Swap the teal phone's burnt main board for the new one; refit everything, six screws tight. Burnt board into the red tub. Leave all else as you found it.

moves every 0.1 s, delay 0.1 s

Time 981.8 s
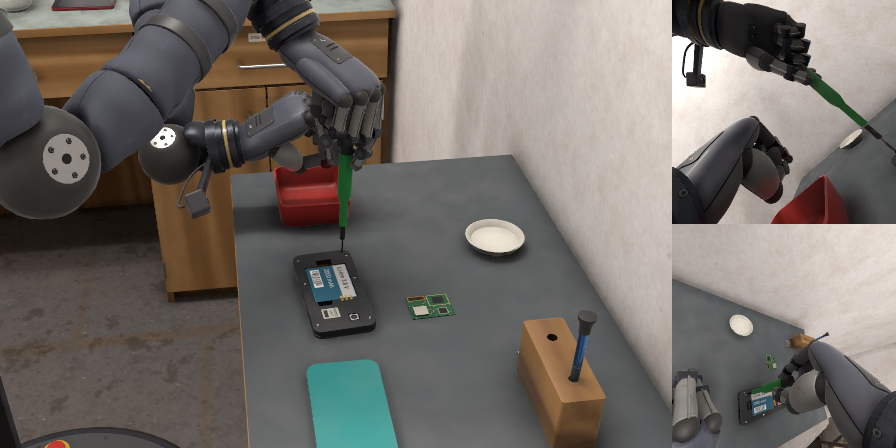C534 R506617458497599486590497456003t515534624i516559625m506545563r490543556l478542550e441591410 L508632487585549518449586507000t521456580i518452625m506457574r490460567l478461560e441593551

Re500499496
hold
hold
hold
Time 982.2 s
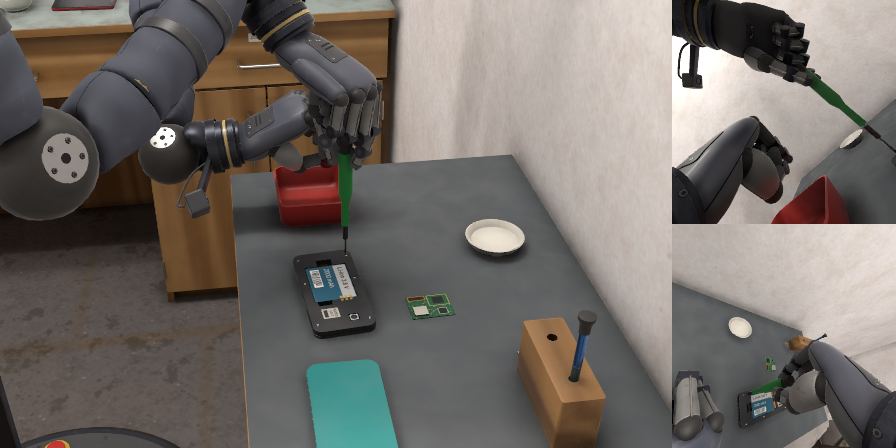C534 R506617458500599486589493456003t515534624i516559625m506545563r490543556l478542550e441591410 L508632487585549518449586507000t521456580i518452625m506457574r490460567l478461560e441593550

R500501500
R500501500
R500502500
R500502500
hold
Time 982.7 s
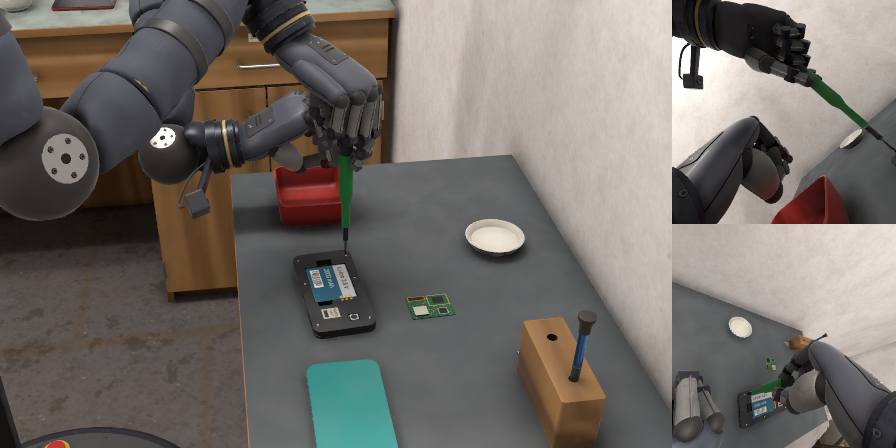C534 R506618458500599486589493456003t515534624i516559625m506545563r490543556l478542550e441591410 L508632487585549518449586507000t521456580i518452625m506457574r490460567l478461560e441593550

R500501500
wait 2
R500499500
R500497500
R500498500500500499500
R500500500
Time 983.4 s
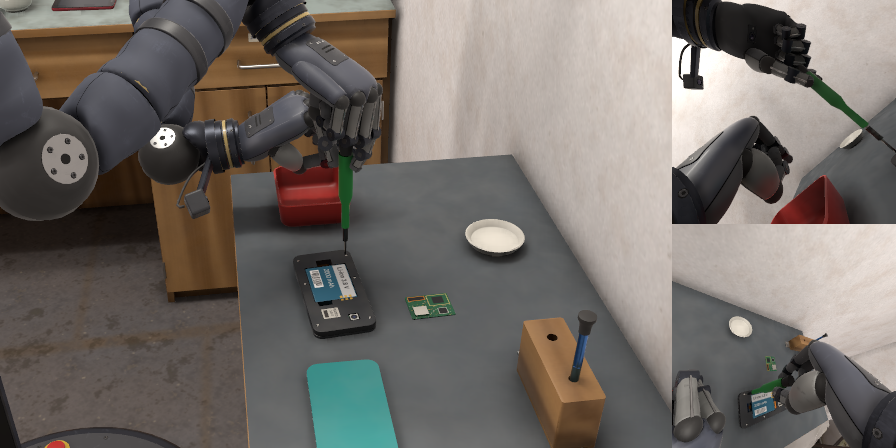C534 R506617458500599486589493456003t515534624i516559625m506545563r490543556l478542550e441591410 L508632487585549518449586507000t521456580i518452625m506457574r490460567l478461560e441593550

R500502500
R500502500
hold
R500501500
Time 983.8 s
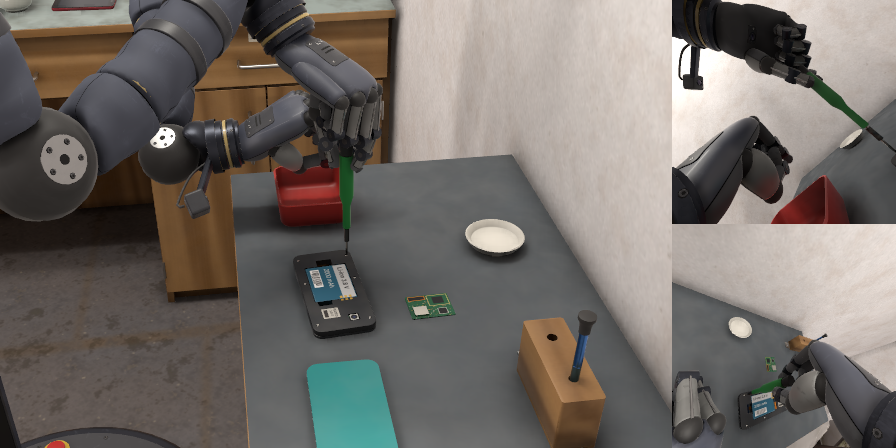C534 R506618458501599486589493456002t515534624i516559625m506545563r490543556l478542550e441591410 L508632487585549518449586507000t521456580i518452625m506457574r490460567l478461560e441593550

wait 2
R500499500
R500497500
hold
R500500500
R499502500
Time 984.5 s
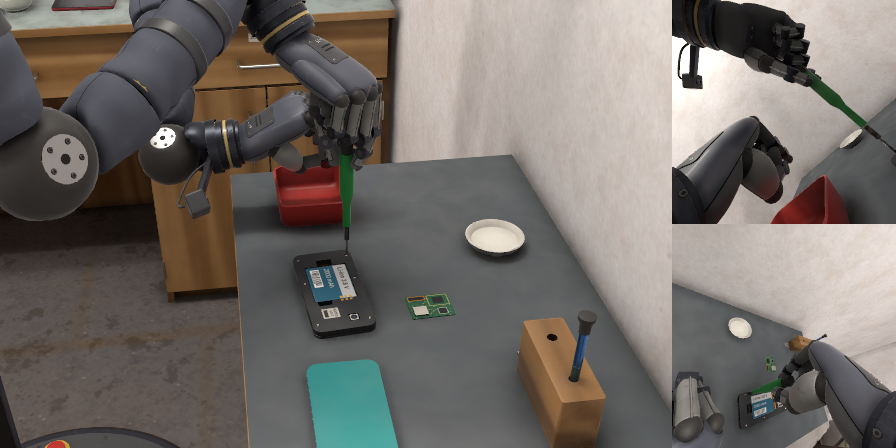C534 R506617458501599486589493456003t515534624i516559625m506545563r490543556l478542550e441591410 L508632487585549518449586507000t521456580i518452625m506457574r490460567l478461560e441593550

R499502500
R500502500
hold
hold
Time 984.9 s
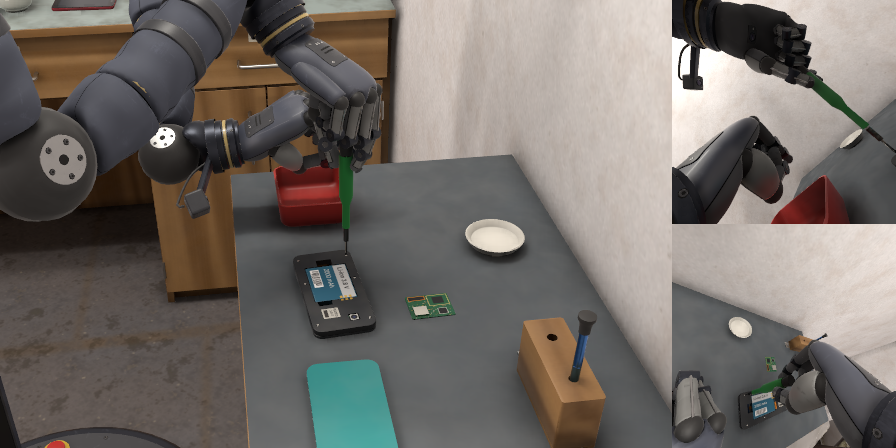C534 R506618458501599486589493456002t515534624i516559625m506545563r490543556l478542550e441591410 L508632487585549518449586507000t521456580i518452625m506457574r490460567l478461560e441593550

R500502500
hold
R500503500
R499503500500499501500
R499503499500493501500
R499503499500485500500
R499503498500477500500
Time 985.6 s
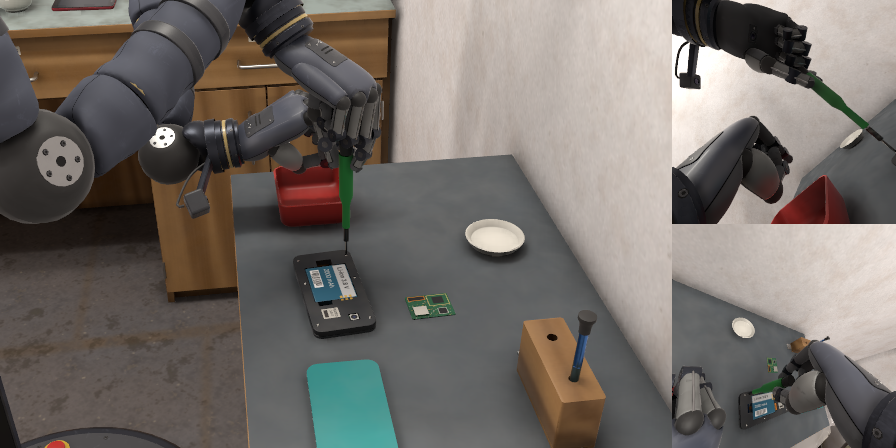C534 R506618458502599486592493462002t515535624i516559625m506545563r490543556l478542550e441591408 L508632487585549518449586507000t521456580i518452625m506457574r490460567l478461560e441593550

R498503498500470501500e499492462
R498503499500466501500
R499503499500465500500
R499503499500466500500
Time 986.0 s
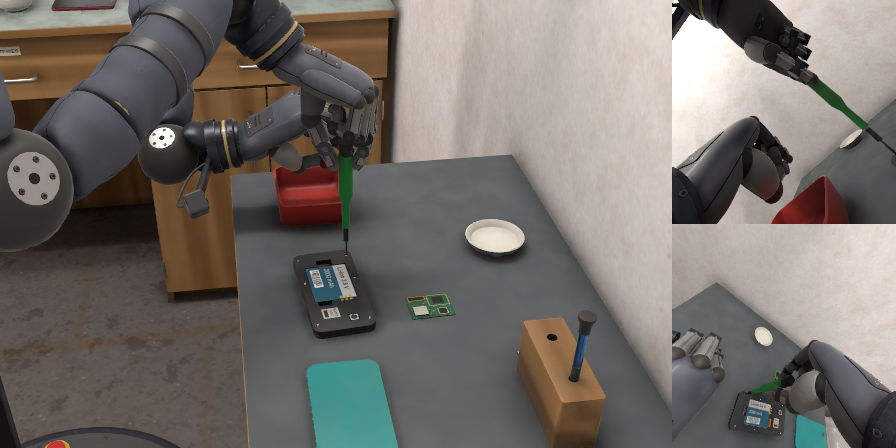C534 R506618458508599487600493505002t516535624i516559625m506545563r490543556l478542550e440588395 L508632486585549518449586507000t521456580i518452625m506457574r490460567l478461560e441593550

R499503499500466501500e504479461
R499503499501466501500
R499503498501467501500
R499503498501473500500
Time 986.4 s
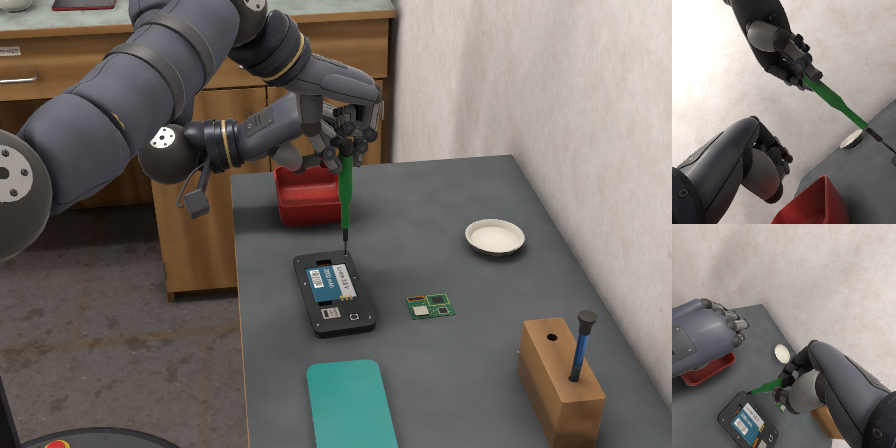C534 R505618458513599493582493557002t516535624i516559625m506545563r490543556l478542550e442577376 L508632487585549518449586507000t521456580i518452625m506457574r490460567l478461560e441593551

R500503498500480500500
R500503499500489501500
hold
hold
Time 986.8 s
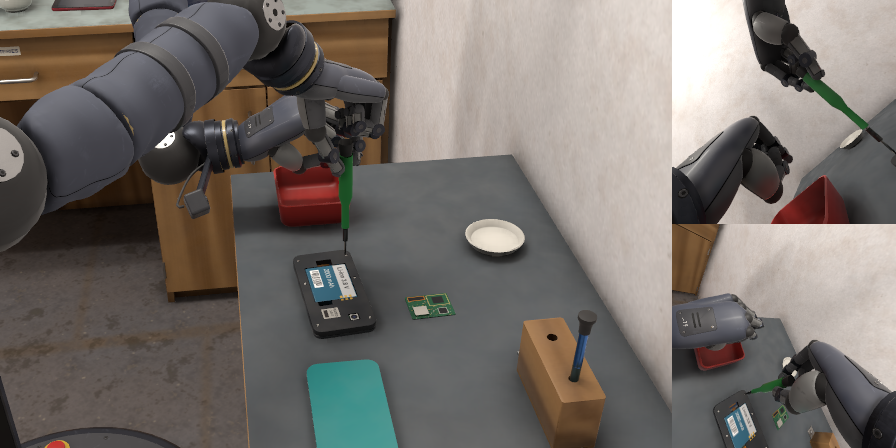C534 R506618458514599496571493571002t516535624i516559625m506545563r490543556l478542550e444573372 L508632487585549518449586507000t521456580i518452625m506457574r490460567l478461560e441593551

hold
R499501499
R499500499
R500498500500499500500
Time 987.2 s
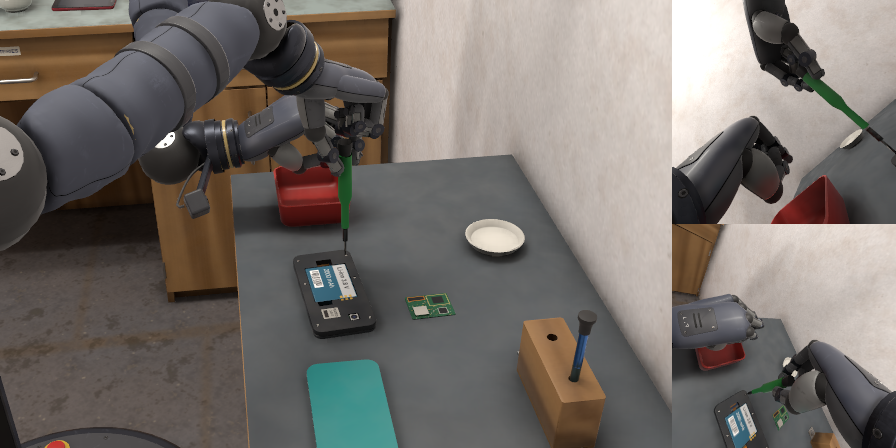C534 R505618458514599496570493571002t516534624i516559625m506545563r490543556l478542550e444573372 L508632487585549518449586507000t521456580i518452625m506457574r490460567l478461560e441593551

R500496500500501500500
R500496501500511500500
R500499502500524500500
R500500503500539500500e493528534
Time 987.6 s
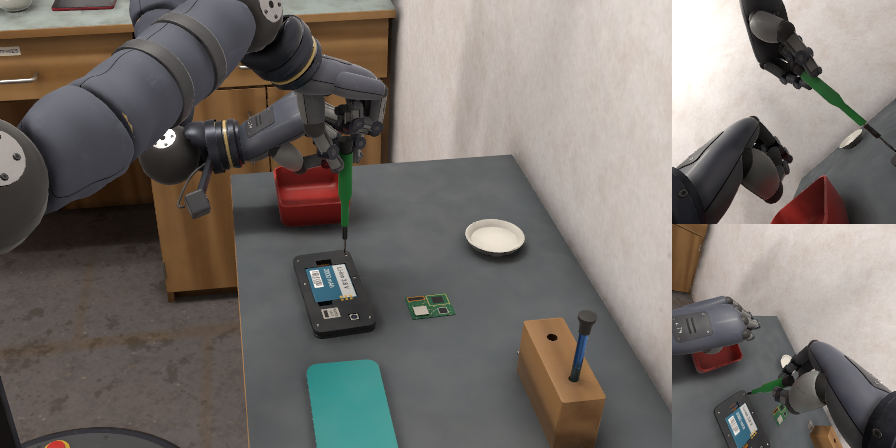C534 R506617458513599494581493558002t516534624i516559625m506545563r490543556l478542550e442577375 L508632486585549518449586507000t521456580i518452625m506457574r490460567l478461560e441593551

R501500502499550500500
R502499502499556500500
R502499501500555500500
R501499501499546499500e503514553
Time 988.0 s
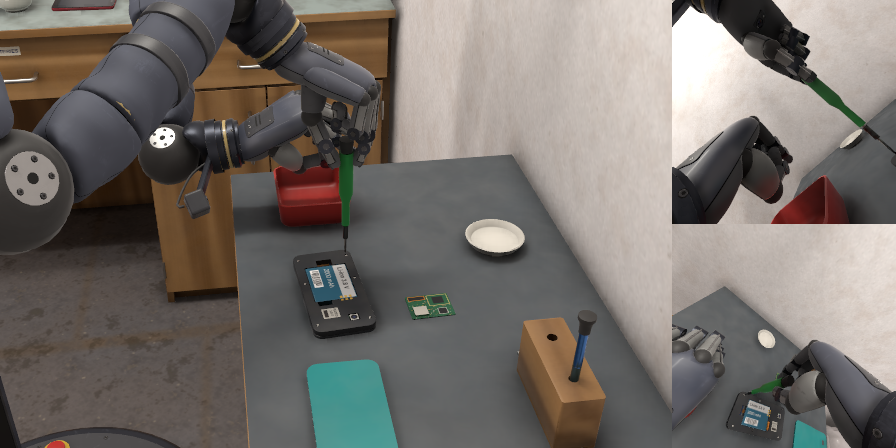C534 R506617458505599488600494495002t516534624i516559625m506545563r490543556l478542550e441587392 L508632487585549518449586507000t521456580i518452625m506457574r490460567l478461560e441593551

R500500500499533500500
R500500500499518500500
R500501499
hold
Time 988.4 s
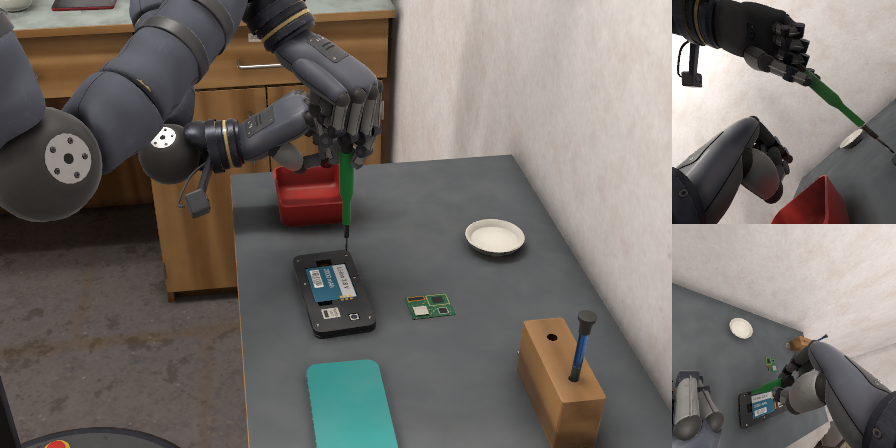C534 R506617458500599486589493456002t516534624i516559625m506545563r490543556l478542550e442591409 L508632487585549518449586507000t521456580i518452625m506457574r490460567l478461560e441593551

hold
hold
R500501500
hold
R499502499
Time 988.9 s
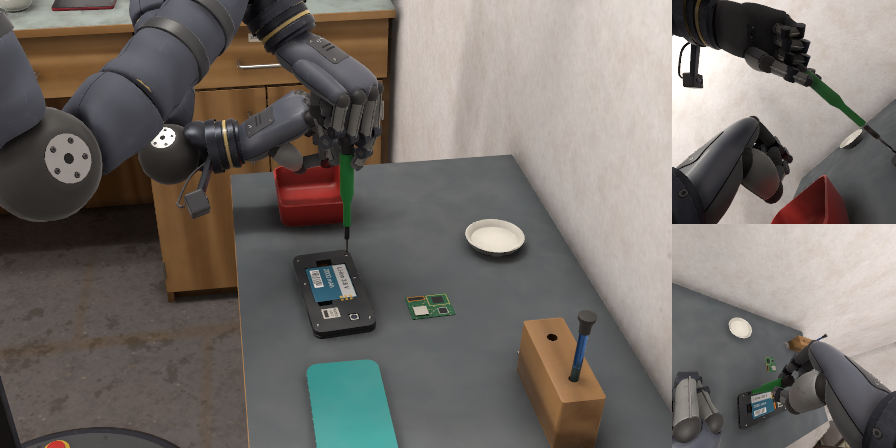C534 R506617458501599486590493456002t516534624i516559625m506545563r490543556l478542550e442591409 L508632487585549518449586507000t521456580i518452625m506457574r490460567l478461560e441593551

R499502499
R499502500
hold
R500501500
R500501500
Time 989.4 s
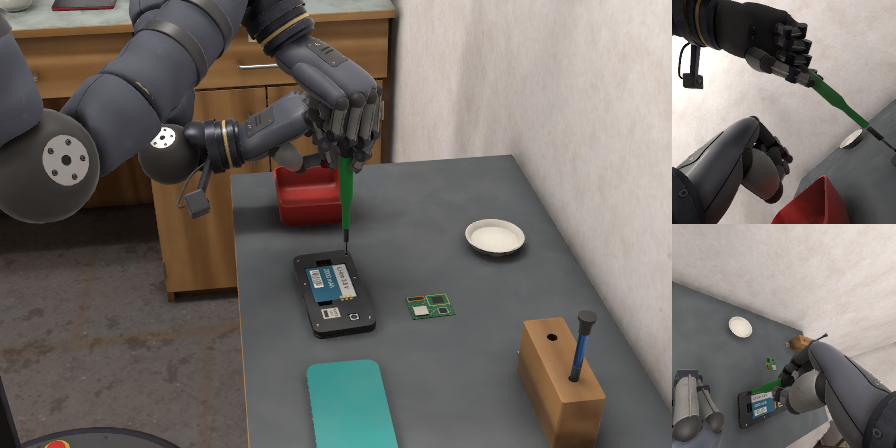C534 R506618458501599486590493456002t516534624i516559625m506545563r490543556l478542550e442591409 L508632487585549518449586507000t521456580i518452625m506457574r490460567l478461560e441593551

hold
R500501500
hold
R500499500
R500497500
hold
R500500500
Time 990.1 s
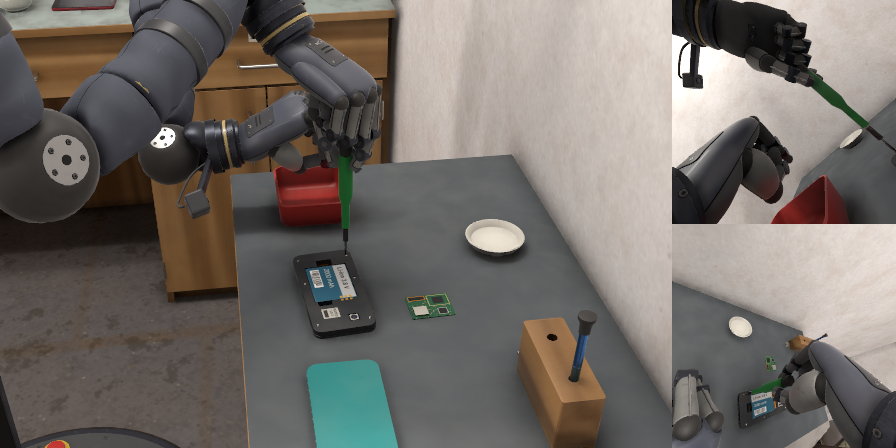C534 R506617458500599486590493456002t516534624i516559625m506545563r490543556l478542550e442591409 L508632487585549518449586507000t521456580i518452625m506457574r490460567l478461560e441593551

hold
R500502500
R500502500
hold
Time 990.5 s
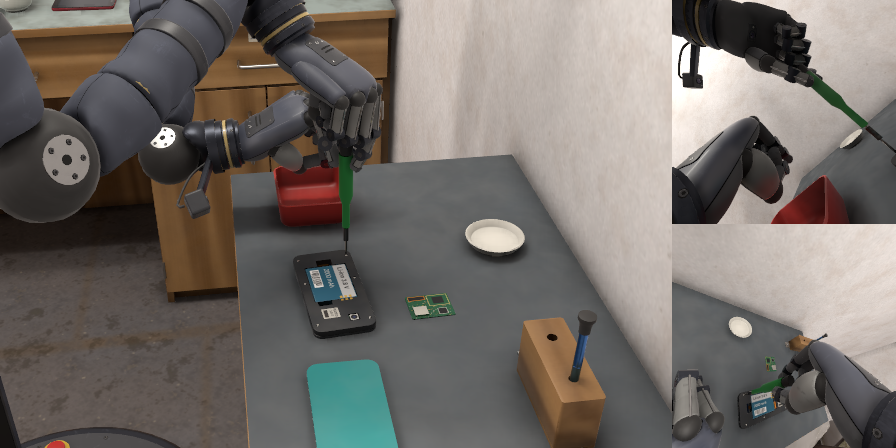C534 R506618458500599486590493456002t516534624i516559625m506545563r490543556l478542550e442591409 L508632487585549518449586507000t521456580i518452625m506457574r490460567l478461560e441593551

R500501500i504480492
hold
R500501500
hold
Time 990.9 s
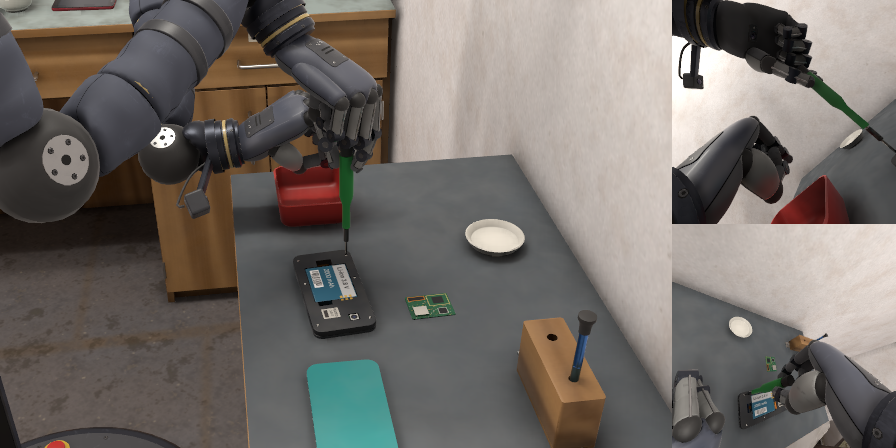C534 R506618458501599486590493456002t516534624i519559626m506545563r490543556l478542550e442591409 L508632487585549518449586507000t521456580i518452625m506457574r490460567l478461560e441593551

hold
R500499500
R500497500
R500497500
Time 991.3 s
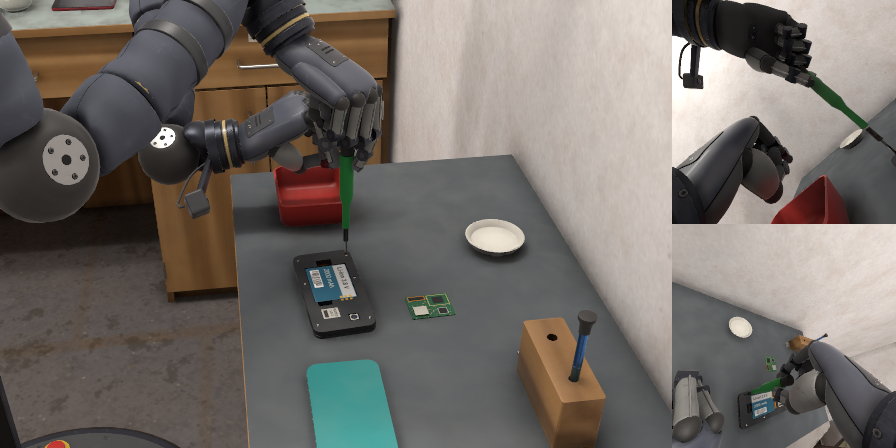C534 R506617458500599486590493456002t515534624i519559626m506545563r490543556l478542550e442591409 L508632487585549518449586507000t521456580i518452625m506457574r490460567l478461560e441593551

Rt504517494
hold
hold
hold
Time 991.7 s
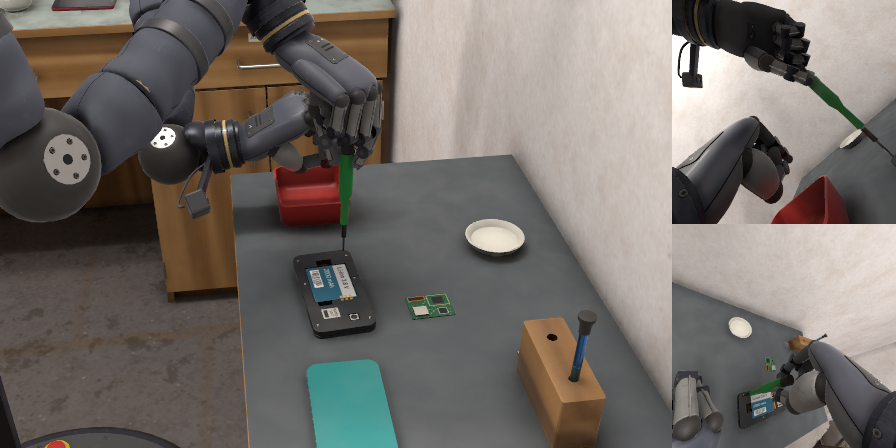C534 R506617458500599486590493456002t515534624i519559626m506545563r490543556l478542550e442591409 L508632487585549518449586507000t521456580i518452625m506457574r490460567l478461560e441593551

hold
Rt505517494i500480491
hold
hold
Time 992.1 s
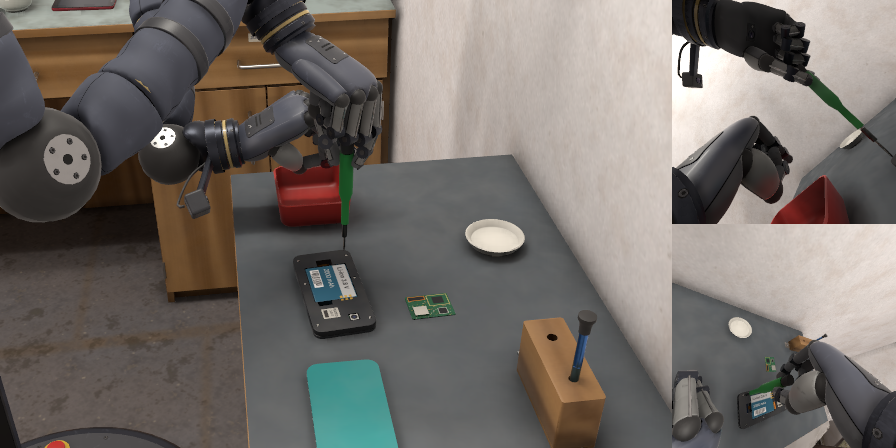C534 R506617458500599486590493456002t516534624i518559625m506545563r490543556l478542550e442591409 L508632487585549518449586507000t521456580i518452625m506457574r490460567l478461560e441593551

Rt502518494i503482492
hold
hold
hold
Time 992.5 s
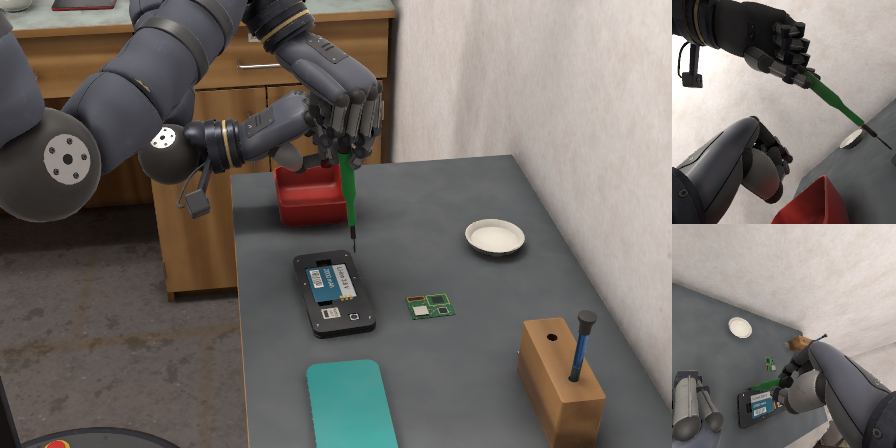C534 R506617458500599486590493456003t519533624i516558625m506545563r490543556l478542550e442591409 L508632487585549518449586507000t521456580i518452625m506457574r490460567l478461560e441593551

Rt499518494i503483493
hold
hold
hold
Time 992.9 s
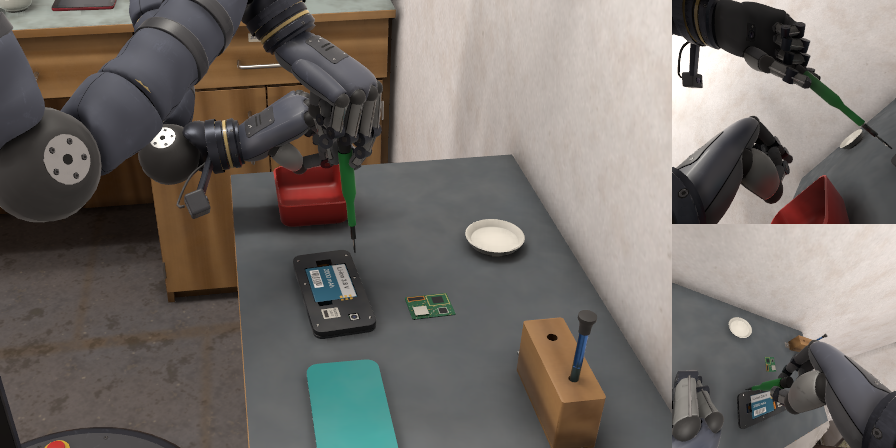C534 R506617458500599486590493456003t518533624i516558625m506545563r490543556l478542550e442591409 L508632487585549518449586507000t521456580i518452625m506457574r490460567l478461560e441593551

hold
hold
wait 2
Rt499519494
hold
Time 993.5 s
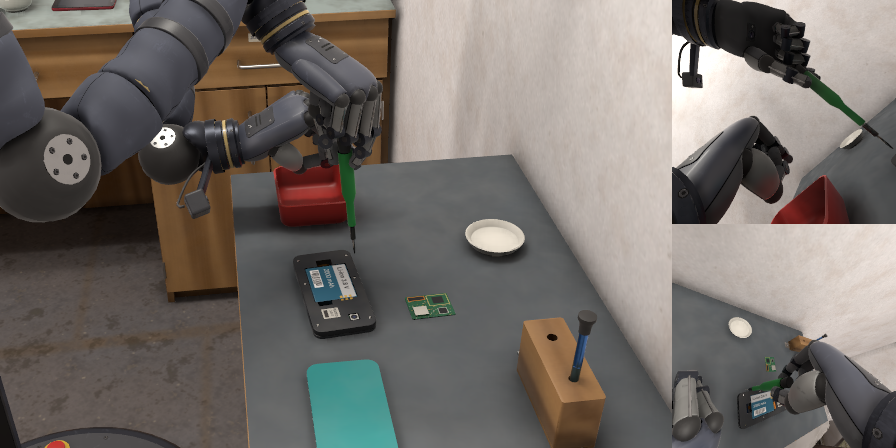C534 R506617458500599486590493456003t518533624i516558625m506545563r490543556l478542550e442591409 L508632487585549518449586507000t521456580i518452625m506457574r490460567l478461560e441593551

hold
hold
hold
hold
